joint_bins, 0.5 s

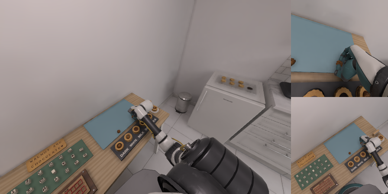R joints 10 19 101 23 -70 18, 507 -302 24, 4 24 -97, 99 -17 0, 7, tips 18 30 107, 18 61 109, 6 44 67, -10 40 59, -21 40 53. Torso joints 399. Base. Camera 62 -59 661, 58 -49 -65, -64 -77 1

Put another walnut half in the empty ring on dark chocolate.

120 147 148 152 119 127 0 128 128 128 128 128 127 128 129 126 128 129 127 128 129 127 128 128 128 128
